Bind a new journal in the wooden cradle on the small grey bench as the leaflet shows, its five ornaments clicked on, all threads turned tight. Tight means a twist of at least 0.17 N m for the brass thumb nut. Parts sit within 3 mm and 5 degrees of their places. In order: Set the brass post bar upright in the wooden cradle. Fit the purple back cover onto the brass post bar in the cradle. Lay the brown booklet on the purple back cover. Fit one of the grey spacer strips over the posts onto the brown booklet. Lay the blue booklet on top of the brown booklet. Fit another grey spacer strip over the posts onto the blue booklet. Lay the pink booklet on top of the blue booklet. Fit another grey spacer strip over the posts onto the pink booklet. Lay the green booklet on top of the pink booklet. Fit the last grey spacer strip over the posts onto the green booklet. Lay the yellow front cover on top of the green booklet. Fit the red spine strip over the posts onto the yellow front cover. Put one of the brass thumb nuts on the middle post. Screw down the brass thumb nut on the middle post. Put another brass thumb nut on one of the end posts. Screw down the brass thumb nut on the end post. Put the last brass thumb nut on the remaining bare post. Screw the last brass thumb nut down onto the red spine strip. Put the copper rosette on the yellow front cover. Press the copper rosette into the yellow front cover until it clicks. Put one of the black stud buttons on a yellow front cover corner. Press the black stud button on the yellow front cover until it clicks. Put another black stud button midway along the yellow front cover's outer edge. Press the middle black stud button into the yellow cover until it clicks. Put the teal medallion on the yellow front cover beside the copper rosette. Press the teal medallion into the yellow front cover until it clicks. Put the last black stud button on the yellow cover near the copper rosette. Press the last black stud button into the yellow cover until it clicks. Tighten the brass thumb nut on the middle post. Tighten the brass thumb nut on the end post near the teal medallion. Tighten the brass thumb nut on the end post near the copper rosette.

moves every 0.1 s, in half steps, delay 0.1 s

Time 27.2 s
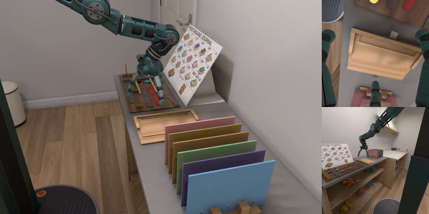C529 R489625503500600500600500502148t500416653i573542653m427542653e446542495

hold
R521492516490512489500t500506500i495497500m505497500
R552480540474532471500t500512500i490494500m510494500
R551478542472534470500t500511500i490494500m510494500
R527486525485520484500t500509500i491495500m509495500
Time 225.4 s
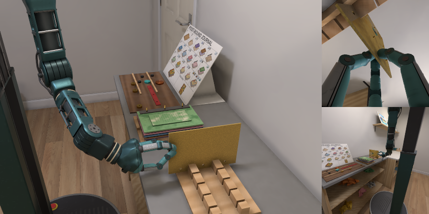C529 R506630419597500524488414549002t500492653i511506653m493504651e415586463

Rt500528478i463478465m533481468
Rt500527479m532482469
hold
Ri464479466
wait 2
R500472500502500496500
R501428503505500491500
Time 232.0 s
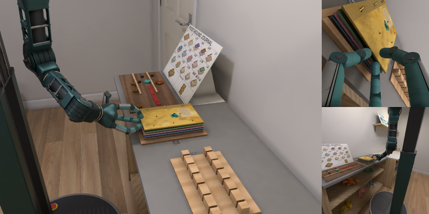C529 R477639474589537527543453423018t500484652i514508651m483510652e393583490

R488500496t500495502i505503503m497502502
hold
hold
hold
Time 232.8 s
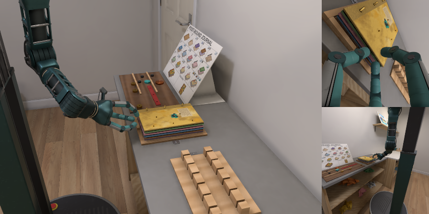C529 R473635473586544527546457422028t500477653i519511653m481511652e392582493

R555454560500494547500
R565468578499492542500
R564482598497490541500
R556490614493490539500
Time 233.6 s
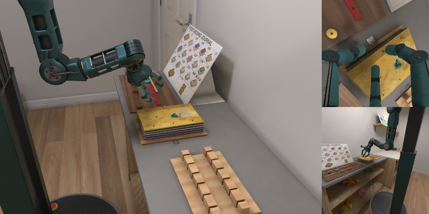C529 R490626509542587525569487429044t500470653i526515653m474515652e415586473

R494530630481504537500
R495538628479504536500
R498540618481504533500
R502538602486504527500
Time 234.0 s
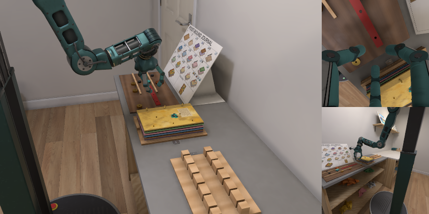C529 R489632535517598510570495429044t500470653i526515653m474515652e434582486

R506538589489502521500
R505528561492502516500
R502512526
hold
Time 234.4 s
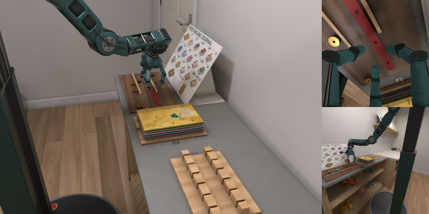C529 R489639554501600500569499428044t500470653i526515653m474515652e448571502

hold
R501500498
hold
R502504501
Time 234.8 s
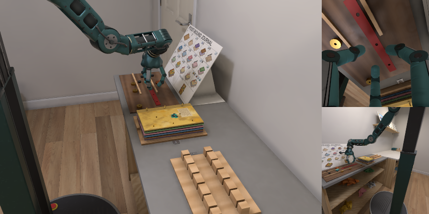C529 R489639554500600500569500428044t500470653i526515653m474515652e449570502

R500520500
R499536502
R499542502
R501536503
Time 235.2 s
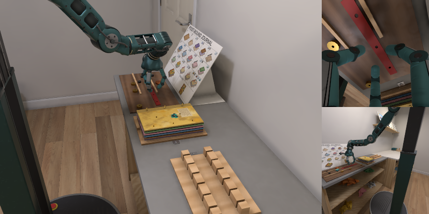C529 R489643554500600500569500428044t500470653i526515653m474515652e450569503

R502528501
R500522500
hold
R500504500
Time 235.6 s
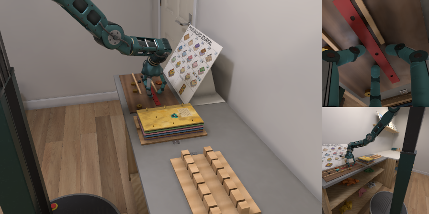C529 R489650555500600500569500428044t500470653i526515653m474515652e452567505

hold
Rt500499500
Rt500503500i497498500m502499500
Rt500509500i492496500m507496500
Rt500512500i490494500m510494500
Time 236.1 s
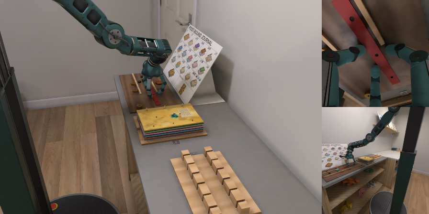C529 R489650555501600500569500428043t500470652i526515652m474515652e453567505

Rt500512500i490494500m510494500
R499502497t500506500i495497500m504498500
Rt500505499i500500499m504498500
Rt500503498i495497497m504498498
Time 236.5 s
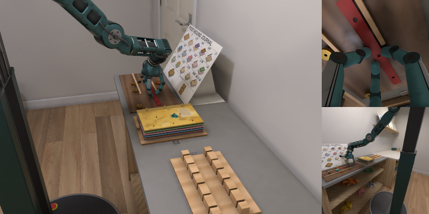C529 R489650555501600500569500428023t500482653i518510654m482510653e452567505

Rt500506497i491495496m507496496
hold
Rm507496497
hold
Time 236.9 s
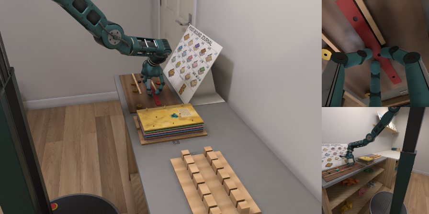C529 R489650555501600500569500428019t500485651i517510652m484509652e452567505

hold
R502502501
R502500501
R502498501
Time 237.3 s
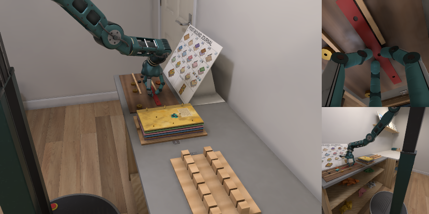C529 R489650555501600500569500428018t500485651i517510652m485509652e452567505

hold
Rt500501499i493496497m504498498
Rm502499499
R500496500i494496497
R500492500
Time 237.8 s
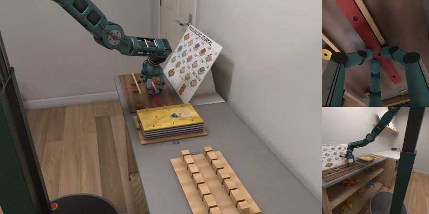C529 R489650555500600500569500428018t500486651i517510653m486508652e452567505

R501484498
R503472495500504500500
R507462481500518500500
R512456463499538502500
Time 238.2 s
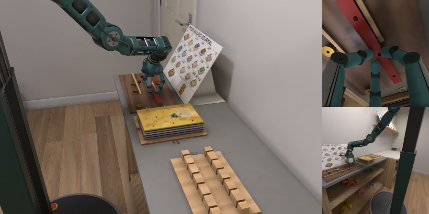C529 R489646555501600500568500427018t500486651i517510653m485508652e451569504

R519458440497562501500
R525462421497582501500t500501500i493496497m503498498
R529468409498592499500i492495497m504498498
R529472405496596498500t500502499i491495496
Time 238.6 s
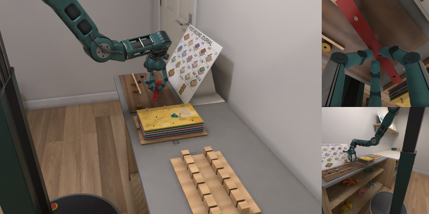C529 R493638543500600499534499406018t500486651i517510653m486508651e443577493

R525474403496598498500t500502499
R523476402499598497500
R525484398500598496500
R524492400500592496500
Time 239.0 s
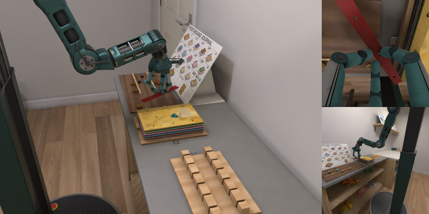C529 R499632523500600498466498406017t500486651i517510653m486508651e433583482

R516498434499560497500
R507500474
Rt500501500i493496497
Ri494496497m502499499
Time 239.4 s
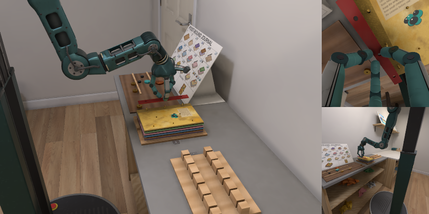C529 R502631509501600499429500430017t500486651i517510653m486508651e427584478

hold
R498500499500500500500
R499502493
R503506481496502498500
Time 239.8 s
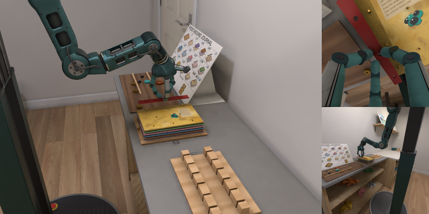C529 R502631509501600498429499429017t500486651i517510653m485508651e427584478

R506510476
R505512478496502498500
R502510487
R500506496498500499500
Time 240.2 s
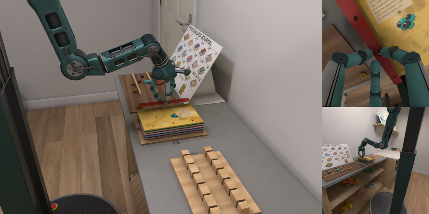C529 R503633505502600496428499430017t500486651i517510653m485508651e426585477

hold
R500500500
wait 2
R502502501
R503506499
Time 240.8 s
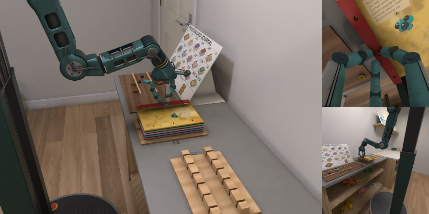C529 R503633505502600496428498430017t500486651i517510653m485508651e426585477

R502510501
R500512500
R500512500
R500510500
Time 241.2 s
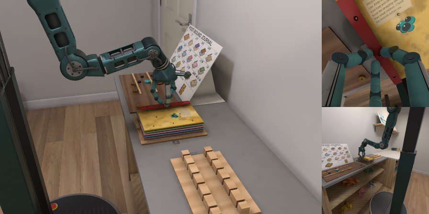C529 R503635505502600496428498430017t500486651i517510653m485508651e426585477

hold
hold
hold
R500502500
R500506500
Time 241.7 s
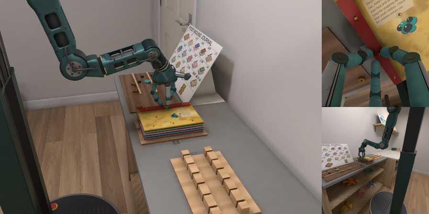C529 R503637505502600496428498430017t500486651i517510653m485508651e426585477

hold
hold
hold
Rt500499500i495497497m501499499
Rt500494501i499500498m497502500
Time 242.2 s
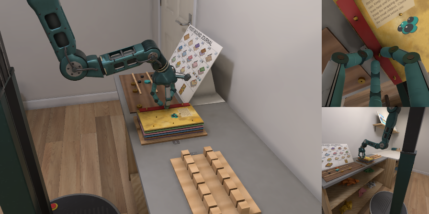C529 R503637505502600496428498430017t500486651i517510653m485508651e426585477

Rt500489501i504503499m493504501
Rt500489501i506504500m491505501
hold
hold
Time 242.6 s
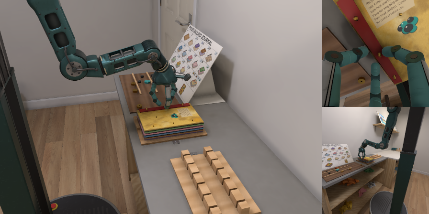C529 R503637505502600496428498430033t500475652i521512652m479512652e426585477

hold
hold
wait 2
R492474507500498500500t500501500i499499500m501499500
R481450515502496501500t500504499i494497498m505497498
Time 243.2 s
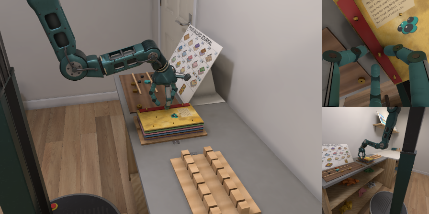C529 R503637505502600496428498430038t500473652i523513652m476514652e426585477

R459454533502490501500t500502500i498499500m501499500
R437480549502486501500t500502499i498499499m502499499
R421512558503484504500t500504498i495497498m505497498
R415536560504482505500t500500501i499500500m500500501
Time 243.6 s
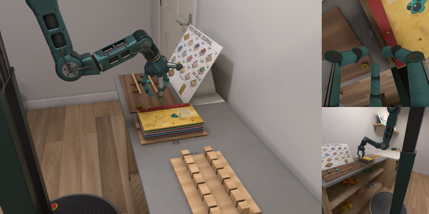C529 R493630512502600497434499425031t500476652i520512652m479512651e422585477

R413552556505482503500t500502500i496498499m503498499
R419556548505484503500t500503499i496498499m503498499
R447538529504490502500t500498500i503502501m498501501
R481514511t500497501i505503502
